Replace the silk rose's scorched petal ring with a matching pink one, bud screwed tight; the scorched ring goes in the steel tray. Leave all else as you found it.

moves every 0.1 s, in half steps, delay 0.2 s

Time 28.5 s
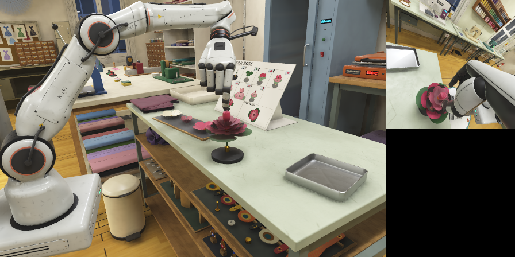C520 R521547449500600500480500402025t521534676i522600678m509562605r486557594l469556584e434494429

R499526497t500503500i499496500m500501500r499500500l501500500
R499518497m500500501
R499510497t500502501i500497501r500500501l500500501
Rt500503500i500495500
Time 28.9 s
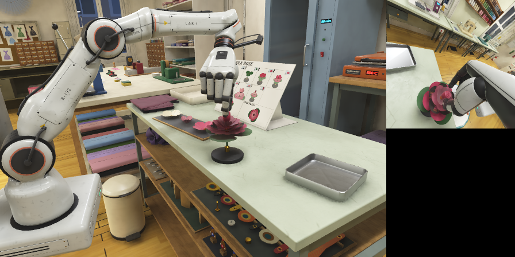C520 R521554448500600500473500404020t521538676i521596678m509562605r486557593l470556584e436495429

Rt500504500i500494500
R496498499501498498500t500505500i500494500
R496498499501494498500i501494500
R499498497500480500500t500499500i501494500
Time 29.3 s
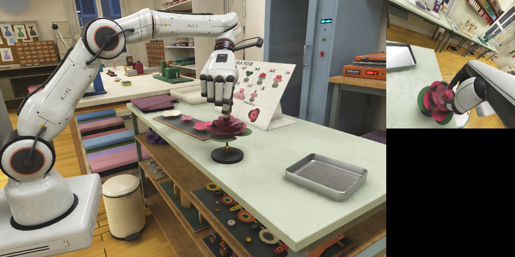C520 R521555448500600500473500404014t522541677i522591678m509561606r486557594l470556585e436495429

R499498497500464500500i501494500
R497498497500446500500i500496500
R497496497503430499500t500506499i500496499m500500499r500500499l500500499
R499496497503420499500t500510498i501493497m500500496r500501496l500500497
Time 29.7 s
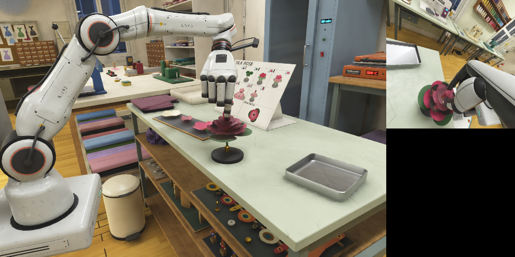C520 R521555448499600500493500400011t522541677i523585679m509562606r486557594l470556585e429489427

R498496499501416498500t500513497i501491496m500499495r500500496l501501496
R496496499501414496500m500500495r500500496l501501496
R497496497503412497500m500500495r500500496l501501496
R497496497503410497500i502490497m500500495r500500496l501501497
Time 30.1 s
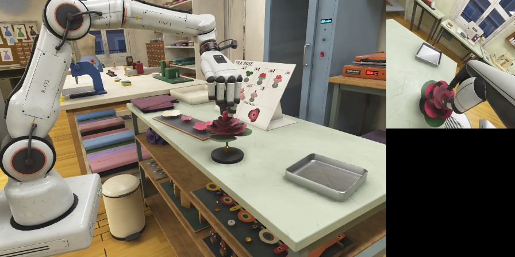C520 R522555448498600499552500414009t522542677i522584678m509561602r486557590l470556581e412479417

R495496496503412497500m500500496r500501496l501501497
R495496496505416497500m500500496r500501496l500501497
R495498496505424497500t498509498i501490497m500500496r499501496l500501497
R496498494503436497500m500500496r499501496l500501497
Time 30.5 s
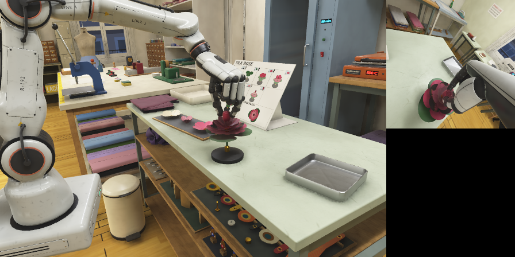C520 R522555448499600499591501458009t523543676i523585678m509562596r486558586l470557577e401475408

R496498494503444497500m500501496l500501497
R497498495503448499500
R497498495503450499500m500502498r500502498
R497498495504452499500
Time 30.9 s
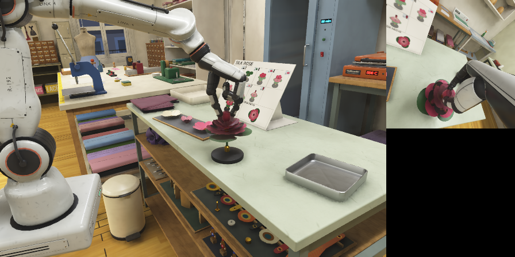C520 R521555448500600499599500513009t523544676i522586678m509563591r486559581l469559573e394473403

R497498495504454501500
R497498495502452501500
R499498496503450499500
R499496496504448501500
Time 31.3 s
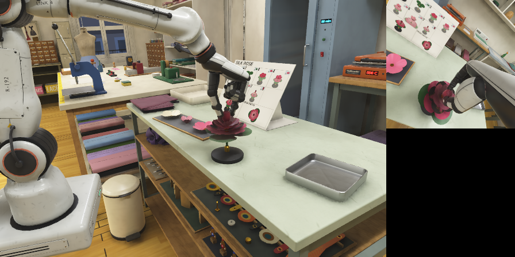C520 R521555448500600499588501548010t522544676i522586678m509564590r486560579l469559572e397474403

R497496495502444501500
R499496496502438501500
R499496497502430501500
R499496497501424503500
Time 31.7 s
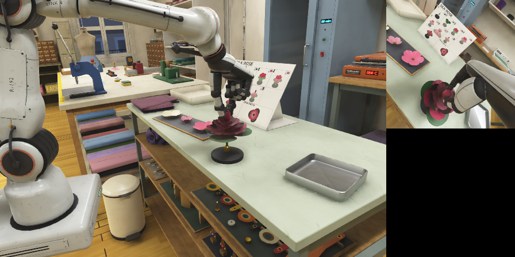C520 R521555448501600499561500579010t522544676i522586678m509564590r486560579l469559572e405475403

R499496496501420503500
R499496496503414503500
R499496496501414503500
R499496496501416504500
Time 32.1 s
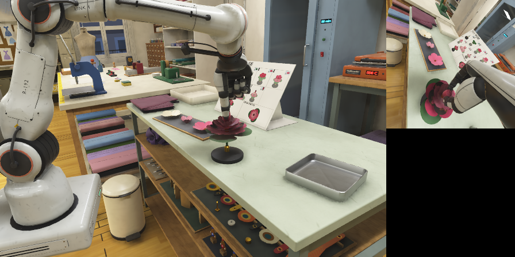C520 R521555449502600499506500600010t522544676i522586678m509564590r486560579l469559572e424482404

R501496496501426504500t500504499i501494498
R501496498499442504500t501500500i500499500
R499496497499464504500t500499500i500501500
R499498497499480504500t500498500i500501500
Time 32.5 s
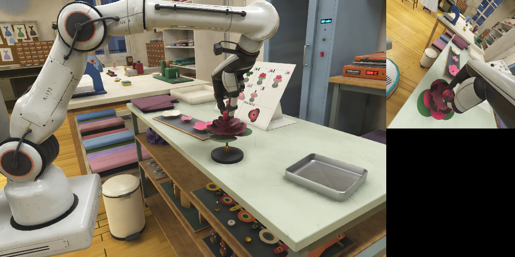C520 R521555448502600501450500586010t521544676i522587678m509564590r486560579l469559572e440492408

R499500496497492503500t500497500i500500499
Rt500496500i500501499
Rt500496500i500504499m500497504r500500504l500498504
Rt500498500i500504499m500499505r500498505
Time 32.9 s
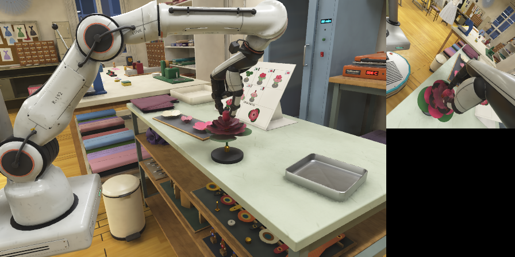C520 R521555448500600500438500579014t522542676i522590679m509564590r486560579l469559572e444495409

Rm499499510r500498510l501498508
Rm499501507r500498507l501498506
Ri500499500m500500504r500500505l500500504
R497498501m500500503r500500503l500500502
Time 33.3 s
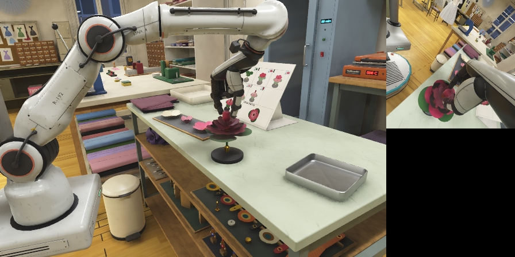C520 R521555448500600500438500579018t521539676i522595678m509562598r486558588l469557579e444496409

Rm500500503r500500503l501500503
Rm500500503l501500502
R498498499m500500503r500499502l501500502
Rm500500503
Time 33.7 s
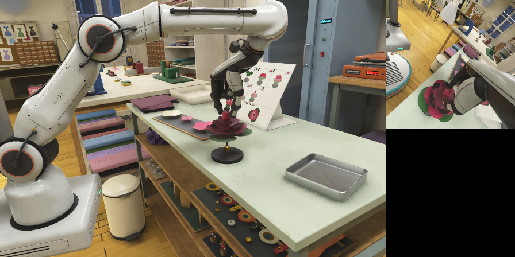C520 R521555448500600500438500579018t521539676i522594678m509562602r486558592l470556583e444496409

R498498499500502500500l500499501
R498498499500518500500m500500502
R498498499500536500500
R497496497501556498500
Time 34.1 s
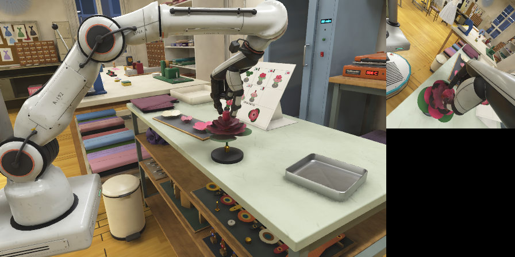C520 R521555449500600499440500580018t521539676i522594678m509562605r486557594l470555585e444496409

R499498497501574498500
R499496497501586496500
R498496499501586496500
R499496497501586496500
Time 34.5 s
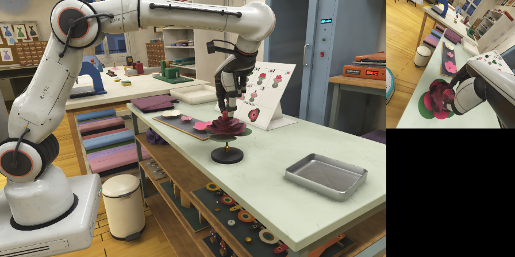C520 R521555449498600499491501600017t521539676i522594678m509562606r486557594l470555585e428484405

R499498497501584496500
R499496497500576494500
R497496497500570494500
R496496499499564496500
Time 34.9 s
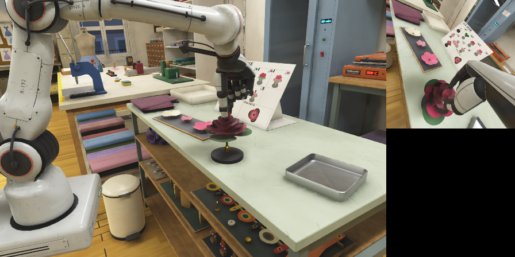C520 R522555449498600500551501586017t521539676i522594678m509562606r486557594l470555585e409476403

R498498499499558496500
R499498497497554497500
R499498497497552497500
R498496499499548497500
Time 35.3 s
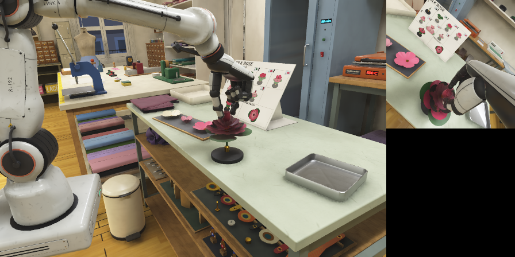C520 R522555448498600500584501554017t521539676i522594678m509562606r486557594l470555585e398474403

R498496499499546497500
R499498497496548499500
R498498499496550499500
R500498500498552499500
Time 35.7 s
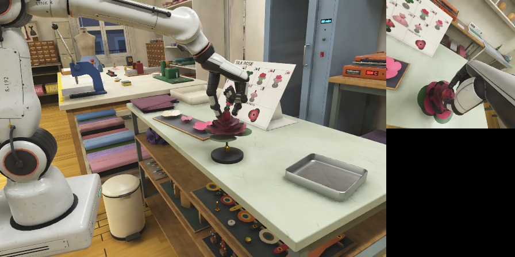C520 R522555448499600501598501519017t521539676i522594678m509562606r486557594l470555585e394473403

R501498498498558499500
R501498498496568499500
R499498497496578501500
R501498498496584501500
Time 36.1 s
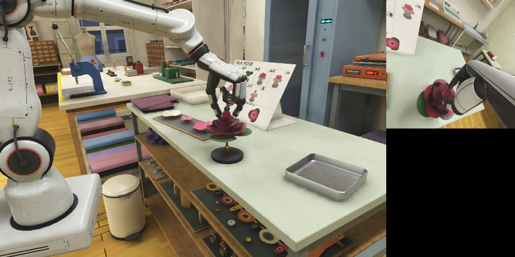C520 R522555448500600502597501474017t521539676i522594678m509562606r486557594l470555585e397474405

R501500498496592501500t500499500i499501500
R498500499496582501500t500504500i500497500
R498500499497568503500
R498500499497548503500
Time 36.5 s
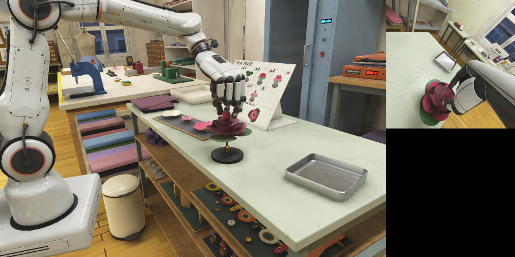C520 R522555448501600501562500421017t521539676i522594678m509562606r486557594l470555585e409478415

R498502499497526503500t501498500i500497500
R498502499t501498500i500497500
Ri500497500
R499500497500486500500i500496500
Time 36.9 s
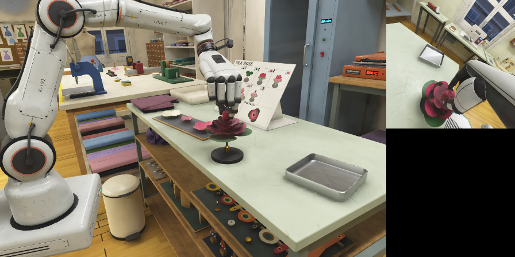C520 R521555448500600500542500409015t522540677i522590678m509562606r486557594l470555585e416481420

R499498497500470500500
R497496497502450501500i500496500
R499498497502426501500i500496500
R499496497503412499500t500501500i499500500
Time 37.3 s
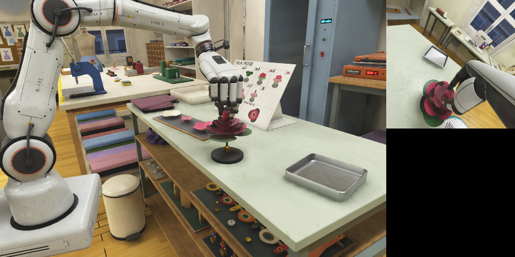C520 R522555448499600500561500421014t521539677i522586678m509562606r486557594l470555585e411478416

R496496499503408497500t500505499i500497499m500500498r500500499l501500499
R496496501505414497500t500509498i501493497m500499495r500500496l501501496
R497496501505424497500t501510498i502491497
R497496501505436497500t501507498i502490497m500500495r500500496l501501496
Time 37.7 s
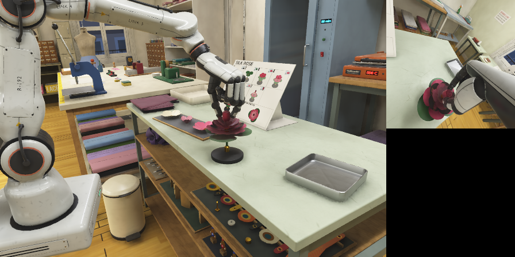C520 R522556448498600499597501476010t522543676i522586678m509562604r486557592l470555583e398474406

R496496501505442497500t501507498m500500495r500500496l501501496
R496496499505448497500i501490497r500500496
R498496499505452497500t501507499m500500496r500501496l500501497
R497496501504454499500m500500496r499501496l500501497
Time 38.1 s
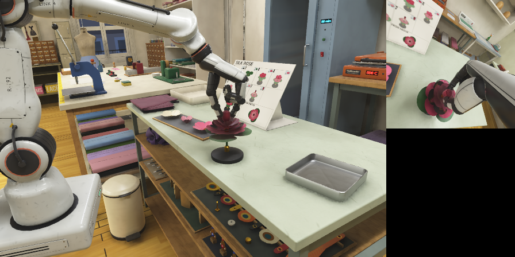C520 R522556448499600499598501522009t521544676i522586678m509562597r486557587l470557578e395474403

R496496501503452499500
R496496499503452499500m500500496r499501496l500501497
R498496499504452501500
R497496501504448501500m500501497r500502498l500501498
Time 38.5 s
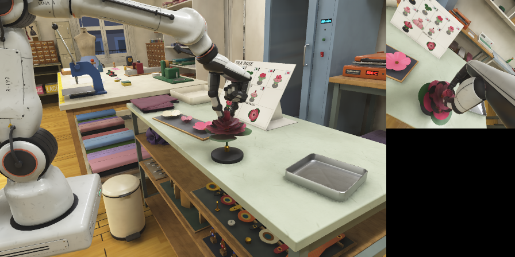C520 R521555449500600498583500555009t521544676i522586678m510562593r486558582l470558575e397474403

R496496501504442501500
R496494499504438501500m499502498r500502499
R498496499504430501500
R498496499504422501500
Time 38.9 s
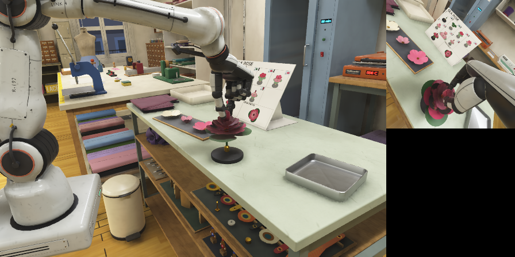C520 R521555449501600499552500585010t521544676i522586678m509563590r486559580l469559573e407476403

R496496499501418503500
R496496499501414503500
R497496497501414504500
R497496497501418504500t501506499i501491498r500501499
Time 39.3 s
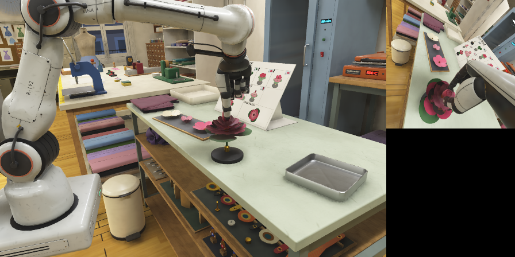C520 R521555449502600500492500600010t521543676i522586678m509564589r486560580l469559573e425482404

R499496497499434504500t500502499i500497499
R498496499498452506500t500499500i500501500r500499500
R499498497498470506500t500498500r500499500
R499500497497488503500t500498500i500502500
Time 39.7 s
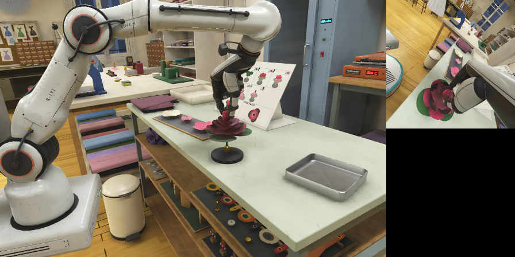C520 R521555449502600501444500583011t521543676i522587678m509564589r486560580l469559573e441493408

R499500497497496501500t500497500i500502500
Rt500497500i500503499
Rt500499500
Ri499502500m500500501r500500501l500500501
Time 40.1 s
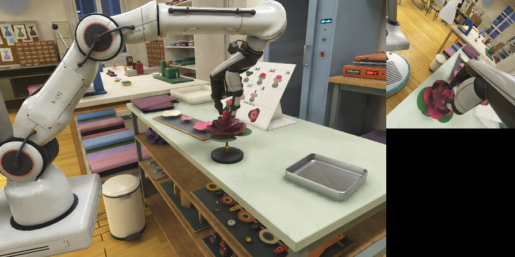C520 R521555449501600501439500579016t521540676i522590678m509564589r486560580l469559573e443495409

R496498499499502502500i499502500m500500503r500499502l500500504
R496498499499516502500m500498510r500498509l500499505
R498500499500534500500i500501500m500499506r500498507l501498505
R498498499501556498500t500499500m500499509
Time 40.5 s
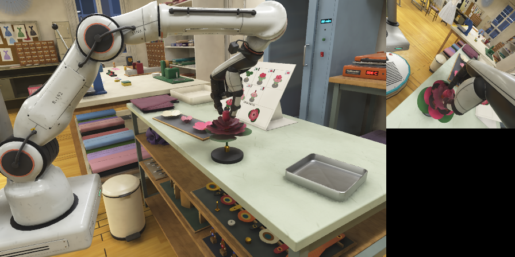C520 R521555449499600500443500582017t521540676i521593678m509563593r486558584l469559576e443494409

R499496497501572498500m500500508r500500503l501497505
R499496497501584498500
R498496499501590498500r500500503l501498504
R499496497499588496500m500500502r499500503l501500502
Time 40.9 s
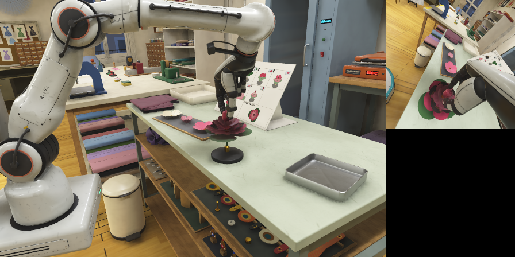C520 R521556449498600499491501600017t521539676i522594678m509562603r486557590l470555582e428484405

R499496497500584494500r499500503
R497496497500578494500l500501501
R497496497499570496500r500500501
R499498497499564496500
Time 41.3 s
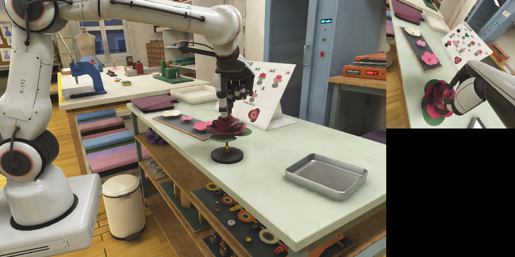C520 R521555449498600500551501586017t521539676i522594678m509562605r486557593l470555584e409476403

R498498499499558496500
R498498499499554497500
R498498499497550497500
R499498497497550497500
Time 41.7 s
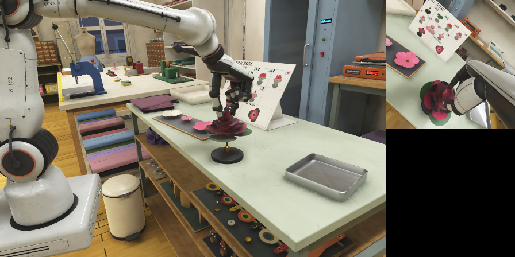C520 R521555449498600501584501554017t521539676i522594678m509562605r486557594l470556585e398474403

R499496497497550497500
R499498497499548497500
R498496499499548497500
R498498499496552499500
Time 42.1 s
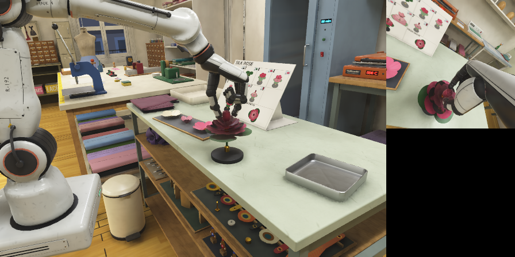C520 R521555449499600501598501519017t521539676i522594678m509562605r486557594l470556585e394473403

R501498498496560499500
R501498498496566499500
R499498497496576501500
R499498497497588501500
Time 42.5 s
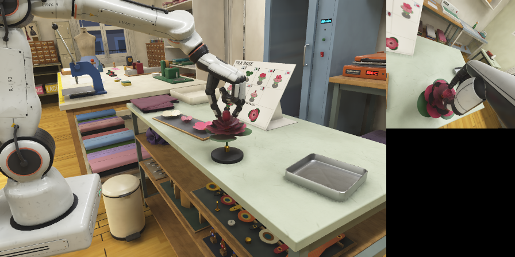C520 R522555448500600501598500481017t521539676i522594678m509562605r486557594l470556585e395474404

R501498498497592501500
R500500500495590503500
R498500499495582503500t500504500i500496500
R498502499497566503500
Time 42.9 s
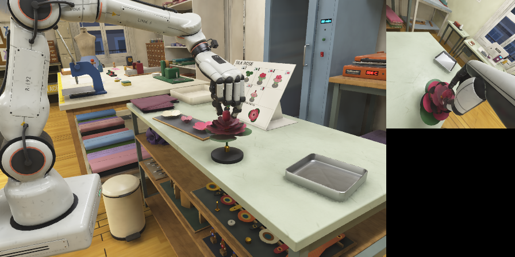C520 R521555448501600501559501419017t521539676i522594678m509562605r486557594l470556585e411478416

R498502499499548504500i500496500
R499502497497526501500t500498500i500496500
R497500495497512501500i500496500
R497498495499502502500i500496500
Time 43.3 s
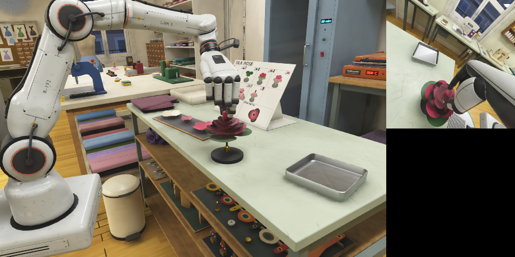C520 R521555448501600500525500403013t521541676i522589678m509562605r486557594l470556585e421484423

R499500496499488502500i500495500
R499500497500472500500
R498498499502450501500i501495500
R498498499502428501500t501503500i501497499
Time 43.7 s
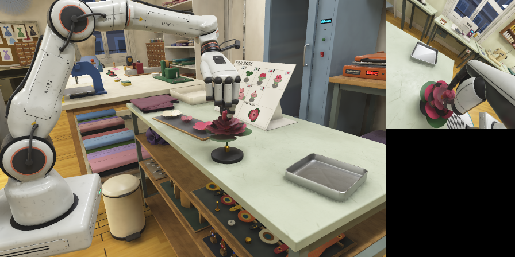C520 R521556448500600500533500406013t521539676i522585678m509562605r486557594l470556585e419482422

R498498499503414499500t501507499i501493498m500500497r500500497l501500497
R497498501503406497500t501510498i501491497m500499495r500500496
R496498501503406497500m500500495r500500496l501501496
R496498501505414497500m500500495r500500496l501501496
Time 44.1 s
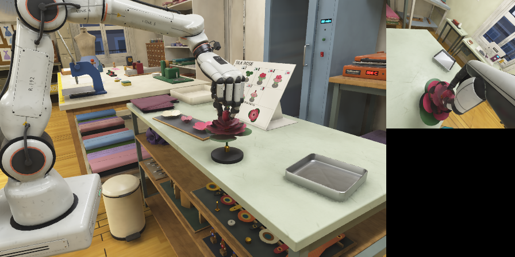C520 R522556448499600499582501442011t522541676i522584678m509562603r486557591l470556582e405476411

R496498499505426497500m500500495r500500496
R496498499505436497500i502490497m500500496r500501496l500501497
R494498498505444497500m500500496r500501496l500501497
R494498498504448499500m500500496r500501496l500501497
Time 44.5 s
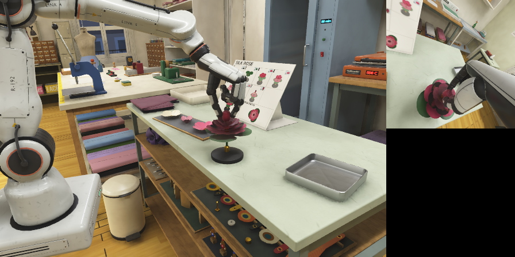C520 R522556449499600499600501498010t522542676i522585678m509562596r486557586l470557578e395474404

R496498499503450499500
R496498499503452499500t499506499m500500496r500501497l500501497
R496498499504454501500
R496498499504452501500m500501497r499502498l500501498
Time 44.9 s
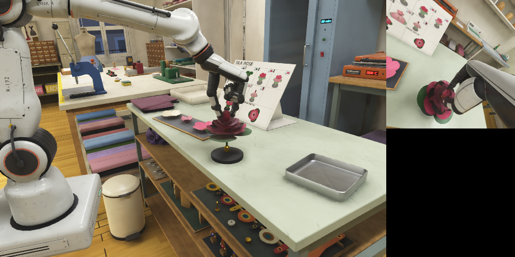C520 R522556449500600499593500536010t522542676i523585679m510562592r486558582l469558574e395474403

R496498499504450499500
R496498499504448501500
R496498499504444501500t501506498m500501499r500502499
R496498499502440501500
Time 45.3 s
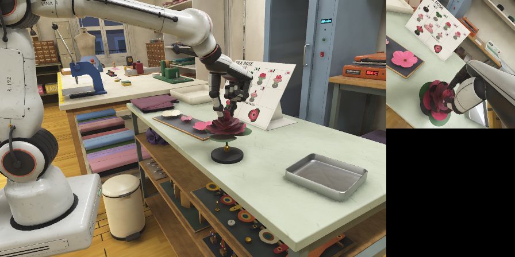C520 R522555449501600499577500564010t521542676i523585679m510563589r486560580l469559573e398474403

R496496499502434501500
R496496499503426503500
R497496497503420503500
R497496497501416503500
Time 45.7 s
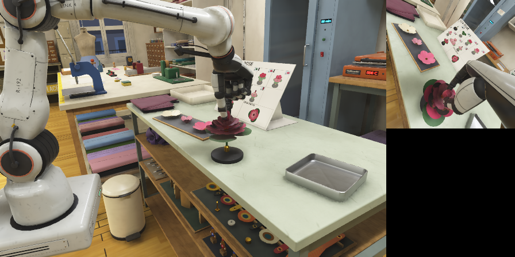C520 R521556449502600499538500593011t521542676i523585678m510564589r486561580l469559572e409476403

R497496497501414503500
R497496497501414504500
R499498497499424504500t501503499i501494498
R499498497499444504500t500499500i500499500
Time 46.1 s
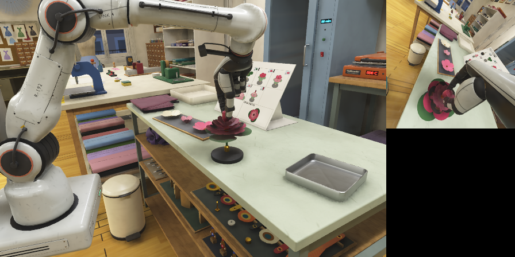C520 R521556449502600501475500597011t521542676i523585678m510564589r486561580l469559572e428484405

R499496497498462506500i500501500
R499498497498482506500t500498500i500501500
R499500497499494504500t500497500i500501499
Rt500496500i500501499
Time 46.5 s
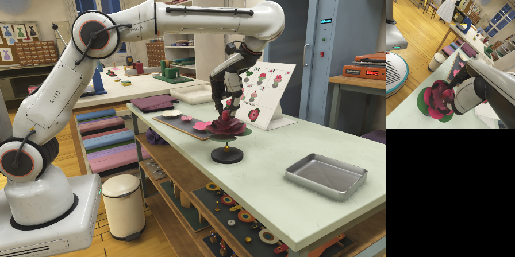C520 R521555449501600501440500580014t521541676i522588679m510564589r486561580l469559572e443494409

Ri500503499
Rt500500501
Rt500502500
R498498499500508500500i499503500m500498507r500497504l501497504
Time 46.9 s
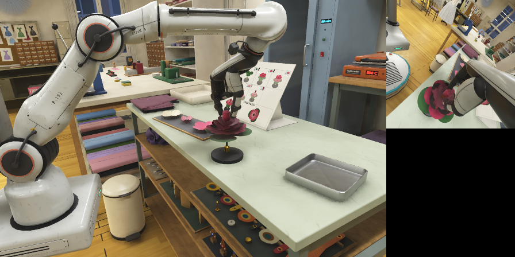C520 R521556449500600500439499579018t521538676i522591678m510564589r486561580l469559572e443495409

R498498499500524500500m500497510r500498504l501496505
R498498499498546499500m499499511r500497509l501498507
R498496499499568497500t501500501l501499504
R499496497501582498500m499501506r500499504l501500503
